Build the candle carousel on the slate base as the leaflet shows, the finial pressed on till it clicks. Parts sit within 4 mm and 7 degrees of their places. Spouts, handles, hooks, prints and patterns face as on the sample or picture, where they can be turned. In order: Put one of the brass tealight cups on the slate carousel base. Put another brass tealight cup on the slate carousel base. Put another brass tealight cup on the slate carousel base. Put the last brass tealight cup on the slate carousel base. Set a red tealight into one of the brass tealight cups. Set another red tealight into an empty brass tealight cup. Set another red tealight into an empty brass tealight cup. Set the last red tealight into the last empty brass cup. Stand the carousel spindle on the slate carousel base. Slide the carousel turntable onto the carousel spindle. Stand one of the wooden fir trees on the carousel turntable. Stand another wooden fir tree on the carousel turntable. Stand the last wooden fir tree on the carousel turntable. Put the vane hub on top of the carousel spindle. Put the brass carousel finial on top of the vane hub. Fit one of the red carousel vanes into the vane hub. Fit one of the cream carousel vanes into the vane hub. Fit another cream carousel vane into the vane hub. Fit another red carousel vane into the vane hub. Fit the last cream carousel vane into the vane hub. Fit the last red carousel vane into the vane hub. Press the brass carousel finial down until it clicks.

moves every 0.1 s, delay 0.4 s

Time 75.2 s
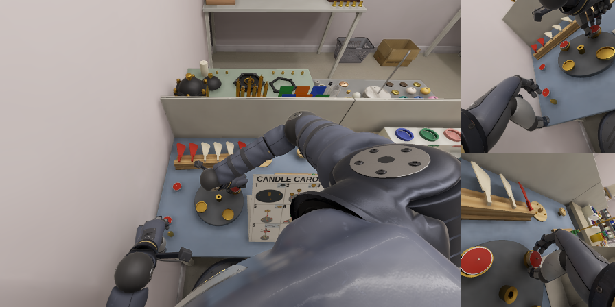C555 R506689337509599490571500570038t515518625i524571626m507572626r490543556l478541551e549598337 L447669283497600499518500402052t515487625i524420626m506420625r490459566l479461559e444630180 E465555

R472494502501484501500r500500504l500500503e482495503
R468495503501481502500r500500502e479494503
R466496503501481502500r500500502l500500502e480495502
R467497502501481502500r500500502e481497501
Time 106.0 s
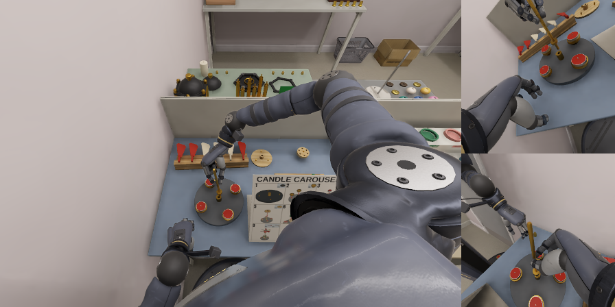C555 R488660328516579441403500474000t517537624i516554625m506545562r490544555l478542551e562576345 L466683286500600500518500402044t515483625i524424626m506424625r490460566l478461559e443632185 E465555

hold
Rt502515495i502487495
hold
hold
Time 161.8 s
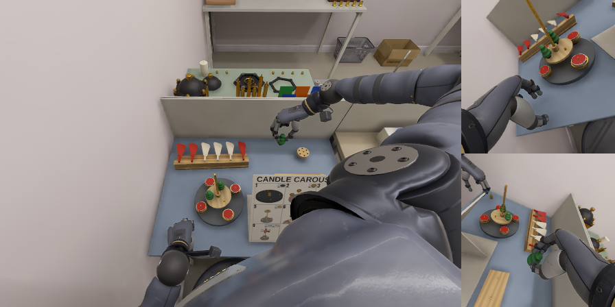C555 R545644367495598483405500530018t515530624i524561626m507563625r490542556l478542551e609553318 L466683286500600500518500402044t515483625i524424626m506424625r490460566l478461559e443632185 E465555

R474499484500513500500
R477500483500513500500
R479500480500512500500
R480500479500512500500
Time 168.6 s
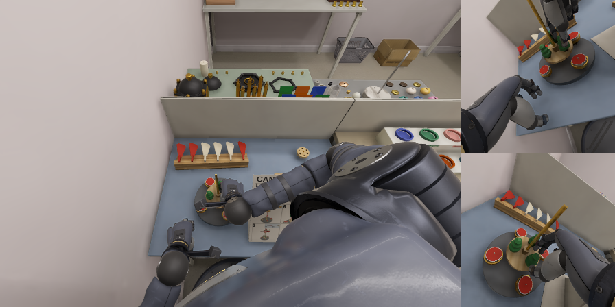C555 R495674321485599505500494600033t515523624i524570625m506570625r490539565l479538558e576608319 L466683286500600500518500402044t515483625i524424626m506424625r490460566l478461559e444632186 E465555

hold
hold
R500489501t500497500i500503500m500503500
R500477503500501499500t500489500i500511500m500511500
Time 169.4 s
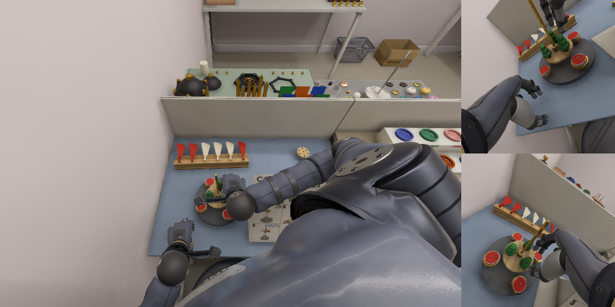C555 R496665321485599506500494600037t515521624i524573626m506573625r490540566l479539559e578606320 L466683286500600500518500402044t515483625i524424626m506424625r490460566l478461559e444632185 E465555

R513496528499503499500
R523499530500503499500
R533500531500504499500
R540500531499505499500
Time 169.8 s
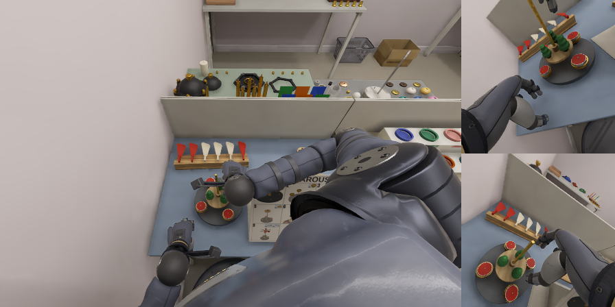C555 R497655329487599505505495600069t515505624i524589626m506589625r490540566l479539559e579600325 L466683286500600500518500402044t515483625i524424626m506424625r490460566l478461559e444632185 E465555

R544499531499505499500
R546500529499505498500
R547500528500505498500
R547500527500505498500
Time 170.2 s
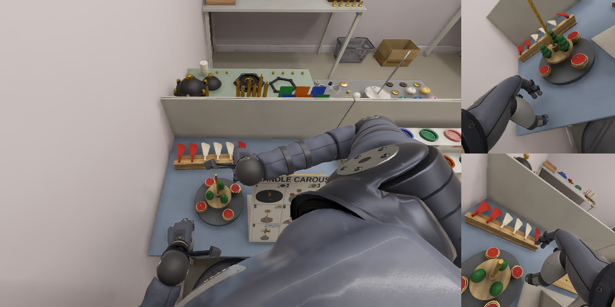C555 R510655342489599505511496599070t515504624i524589626m506589625r490540566l479539559e590588325 L466683286500600500518500402044t515483625i524424626m506424625r490460566l478461559e443632185 E465555

R547499527499505499500
R547499527499506499500
R547499526499506498500
R547500525499505498500
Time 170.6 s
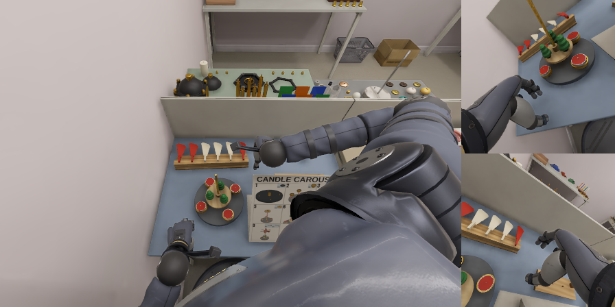C555 R528655353492600505517497598070t515504624i524589626m506589625r490540566l479539559e600576324 L466683286500600500518500402044t515483625i524424626m506424625r490460566l478461559e443632185 E465555

R548500525499505498500
R548501525499505499500
R547505525500505499500
R546510525500505498500
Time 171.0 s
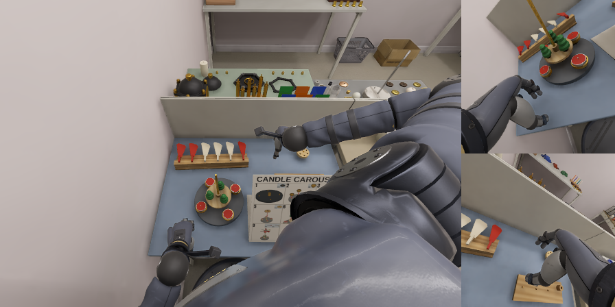C555 R548654364494600504525498597070t515504624i524589626m506589625r490540566l479539559e607561320 L466683286500600500518500402044t515483625i524424626m506424625r490460566l478461559e443632185 E465555

R544517524499505498500
R540525522499505498500
R533535518499505499500
R526542514499505499500
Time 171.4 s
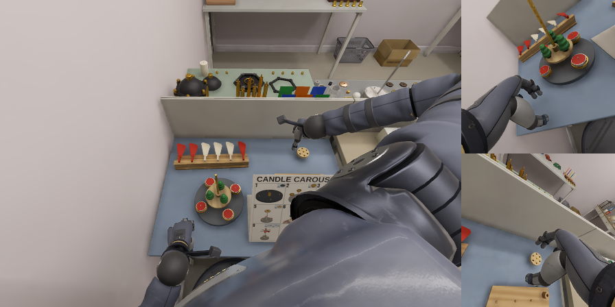C555 R571657376496600503533498594070t515504624i524589626m506589625r490540566l479539559e610551318 L466683286500600500518500402044t515483625i524424626m506424625r490460566l478461559e443632186 E465555

R518546510499505498500
R511547506499505498500e485539507
R505540503500504499500
R500528502
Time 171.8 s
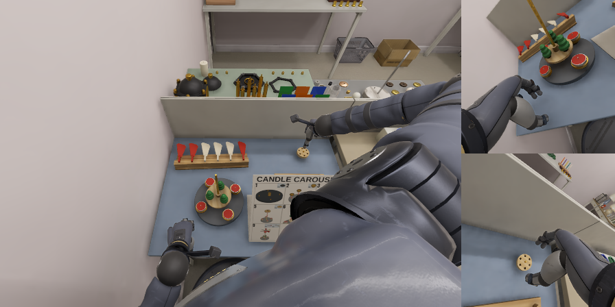C555 R585668384498600501539500592070t515504624i524589626m506589625r490540566l479539559e609557319 L466683286500600500518500402044t515483625i524424626m506424625r490460566l478461559e443632185 E465555

R500515499500501499500
hold
hold
hold
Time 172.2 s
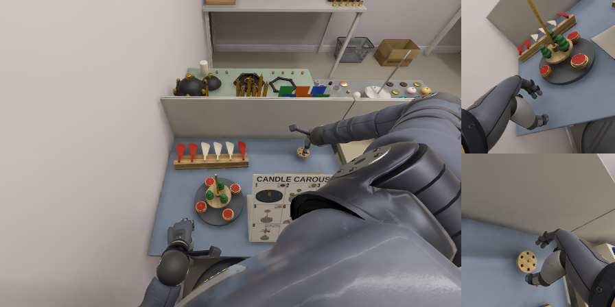C555 R589686386499600500544500590070t515504624i524589626m506589625r490540566l479539559e603573321 L466683286500600500518500402044t515483625i524424626m506424625r490460566l478461559e443632185 E465555

hold
hold
R500500500
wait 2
R500500500500501500500
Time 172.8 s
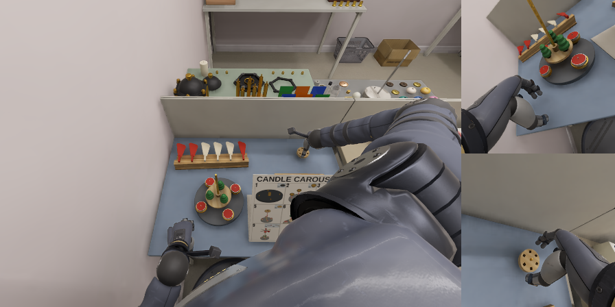C555 R589688386500600500545500589070t515504624i524589626m506589625r490540566l479539559e602576322 L466683286500600500518500402044t515483625i524424626m506424625r490460566l478461559e443632185 E465555

R500500500500503500500
hold
hold
hold
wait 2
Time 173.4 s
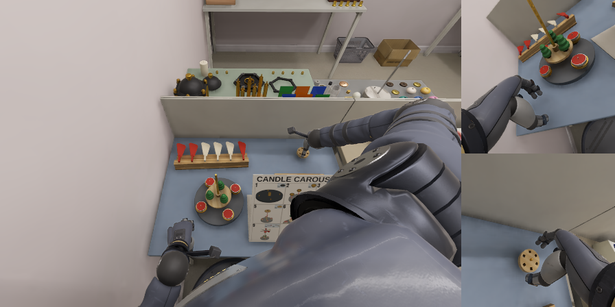C555 R589689386500600500547500588070t515504624i524589626m506589625r490540566l479539559e601576322 L466683286500600500518500402044t515483625i524424626m506424625r490460566l478461559e443632185 E465555

R500505499
R499511499
R499514499
R500513500
R500512500
R500510500
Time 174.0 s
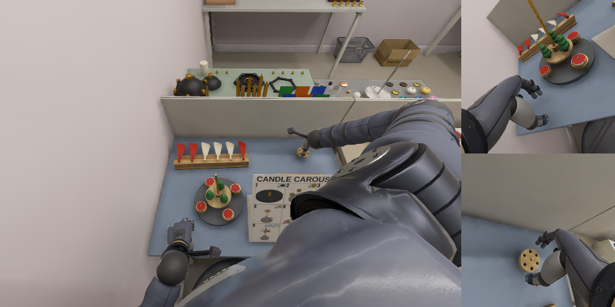C555 R589691386500600500547500588070t515504624i524589626m506589625r490540566l479539559e600578322 L466683286500600500518500402044t515483625i524424626m506424625r490460566l478461559e443632186 E465555

R500506499
hold
R500500500
hold
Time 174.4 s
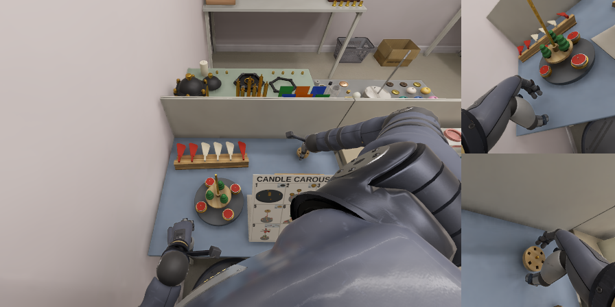C555 R589696386500600500547500588070t515504624i524589626m506589625r490540566l479539559e599582322 L466683286500600500518500402044t515483625i524424626m506424625r490460566l478461559e443632185 E465555

R500500500t500506500i500496500m500496500
Rt500507500m500495500
Rt500506500i500496500m500495500
Rt500505500i500495500m500495500
Rt500504500i500495500m500495500
Rt500504500i500495500m500495500
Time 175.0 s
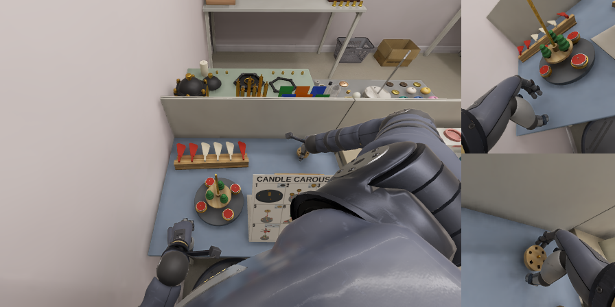C555 R589697386500600500547500588068t515506624i524588626m506588625r490540566l479539559e598584322 L466683286500600500518500402044t515483625i524424626m506424625r490460566l478461559e443632185 E465555

Rt500499500i499500500m501500500
Rt500507500i499498500m500498500r500500499
Rt501514499i499495500m500495499r500500497l500501498
Rt501518497i500492499m500492498l501500497
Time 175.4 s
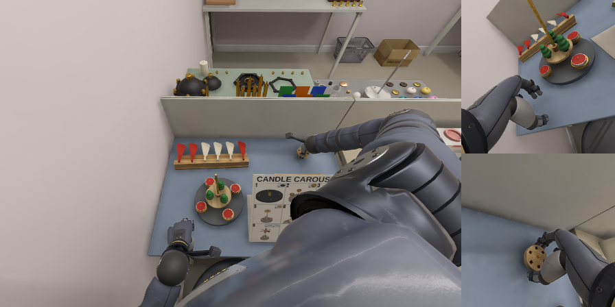C555 R589697386500600500547500588054t515512624i524582626m506581625r490540566l479539559e598584322 L466683286500600500518500402044t515483625i524424626m506424625r490460566l478461559e443632185 E465555

R499499500500499500500i500491499r500500497l501500497
R497492499t501517497i499489498m500490498r500500497l501501498
R494484497500498500500i499490499r500500497l500500498
R488480493500493500500r500500497l500500498
R481480490500488500500r500500497l500500498
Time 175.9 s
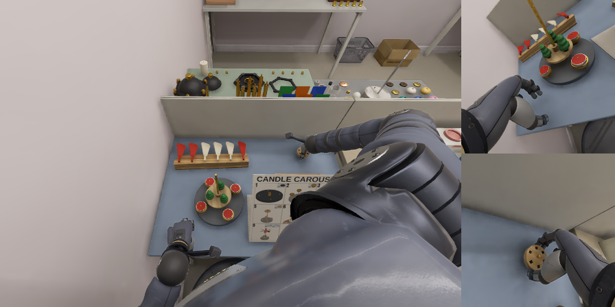C555 R589697386500600500547500588052t515515624i524581626m506581625r490540564l479539557e598584322 L466683286500600500518500402044t515483625i524424626m506424625r490460566l478461559e443632186 E465555

R477479488500484500500
R473479487500481500500r499501498l500501498
R471480485500480500500
R471481485500481501500
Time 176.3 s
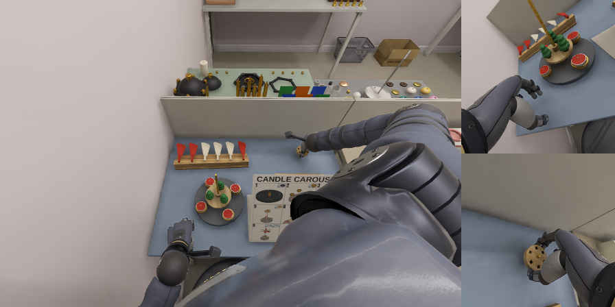C555 R586691384500600500543500590051t515514624i524580625m506580625r491540560l479539554e601579321 L466683286500600500518500402044t515483625i524424626m506424625r490460566l478461559e443632185 E465555

R471481485500481501500r500501499l500501499
R471481485500481500500
R471481485500481500500
R470481485499480500500r500501499
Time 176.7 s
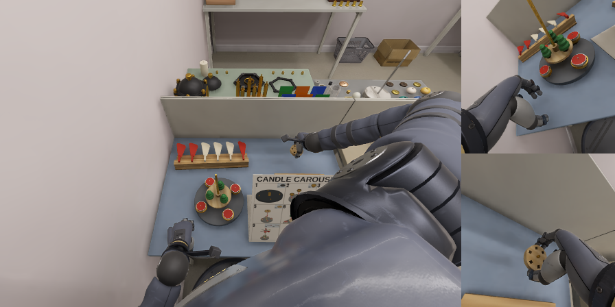C555 R575683379501600500518500598051t515514624i524580625m506580625r490541557l479540552e605570320 L466683286500600500518500402044t515483625i524424626m506424625r490460566l478461559e443632185 E465555

R470482485499480500500
R470483485500481501500
R471482485500481501500
R470482485500481500500
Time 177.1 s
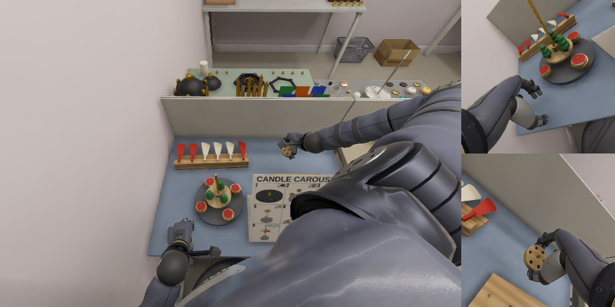C555 R561673372501600501486500599051t515514624i524580625m506580625r490542557l478541551e607562320 L466683286500600500518500402044t515483625i524424626m506424625r490460566l478461559e443632186 E465555

R470482485500481500500
R470483484499481500500
R470483485499481501500
R470483485500480501500
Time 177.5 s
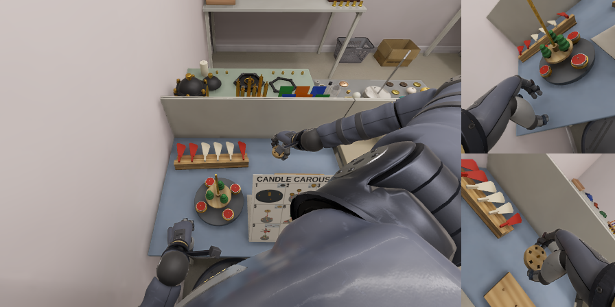C555 R550667366500600500461500592051t515514624i524580625m506580625r490542556l478541551e608559319 L466683286500600500518500402044t515483625i524424626m506424625r490460566l478461559e443632185 E465555

R470483485500480500500
R470482484500481500500
R470482484500481500500
R470483484500480500500
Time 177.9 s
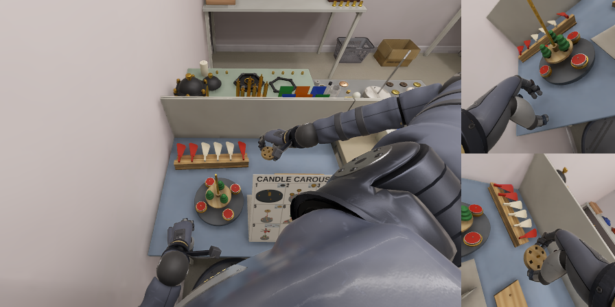C555 R536658359500600500434500575051t515514624i524580625m506580625r490542556l478541551e608557319 L466683286500600500518500402044t515483625i524424626m506424625r490460566l478461559e444632185 E465555

R469483485500480500500
R470483485500480500500
R470483484500480500500
R470484484500481500500e488510511
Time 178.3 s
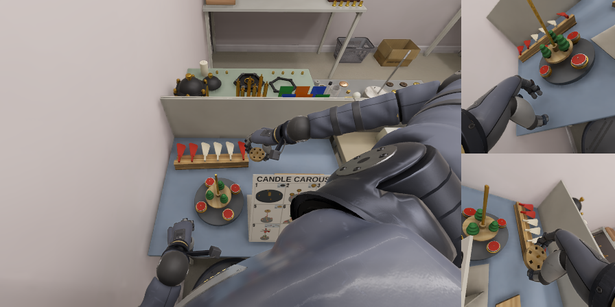C555 R523651352500600500416500554051t515514624i524580625m506580625r490542556l478541551e607559321 L466683286500600500518500402044t515483625i524424626m506424625r490460566l478461559e443632186 E465555

R469484484499481500500
R469483485499480500500
R469484484500480500500
R469485484500481501500
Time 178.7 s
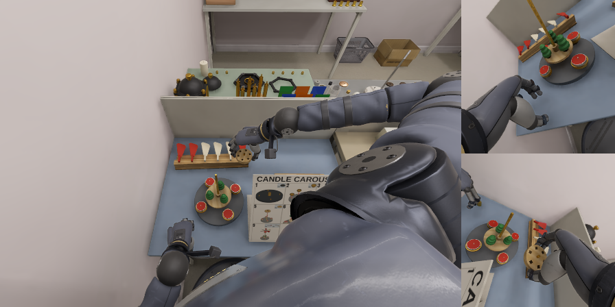C555 R510644346500600501404500527051t515514624i524580625m506580625r490542556l478541551e603563324 L466683286500600500518500402044t515483625i524424626m506424625r490460566l478461559e443632185 E465555

R470486485500482500500
R472487486500483500500
R476492488500487500500
R482497491500492500500
